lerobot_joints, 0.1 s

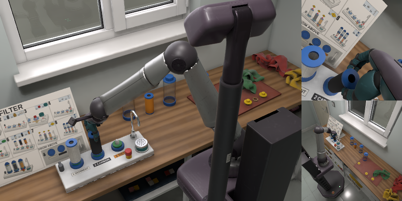R joints -44 31 6 98 -53 38 89, 474 359 957, -1 2 -100, 100 -1 -1, 39, tips 15 18 124, 24 73 125, 7 73 125, -10 43 56, -22 42 51. Torso joints 666. Base. Camera -507 595 1868, 70 -37 -61, -49 -87 -4
{"j1.pos": -43.9, "j2.pos": 30.8, "j3.pos": 6.0, "j4.pos": 97.6, "j5.pos": -53.1, "j6.pos": 37.7, "j7.pos": 88.9, "grip.pos": 41, "thumb_x.pos": 15.1, "thumb_y.pos": 18.4, "thumb_z.pos": 124.2, "index_x.pos": 23.8, "index_y.pos": 72.7, "index_z.pos": 125.2, "middle_x.pos": 6.8, "middle_y.pos": 72.8, "middle_z.pos": 124.8, "ring_x.pos": -10.3, "ring_y.pos": 43.0, "ring_z.pos": 56.0, "little_x.pos": -22.0, "little_y.pos": 42.2, "little_z.pos": 50.9, "t1.pos": 666.2, "forward.pos": 0.0, "left.pos": 0.0, "turn_left.pos": 0.0}

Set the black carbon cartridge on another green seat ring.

{"j1.pos": -43.9, "j2.pos": 30.7, "j3.pos": 6.2, "j4.pos": 97.4, "j5.pos": -52.9, "j6.pos": 37.9, "j7.pos": 88.6, "grip.pos": 41, "thumb_x.pos": 15.1, "thumb_y.pos": 16.8, "thumb_z.pos": 124.2, "index_x.pos": 23.8, "index_y.pos": 73.3, "index_z.pos": 125.2, "middle_x.pos": 6.8, "middle_y.pos": 73.4, "middle_z.pos": 124.8, "ring_x.pos": -10.6, "ring_y.pos": 42.5, "ring_z.pos": 55.9, "little_x.pos": -21.3, "little_y.pos": 41.4, "little_z.pos": 51.5, "t1.pos": 666.2, "forward.pos": 0.0, "left.pos": -0.1, "turn_left.pos": 0.0}
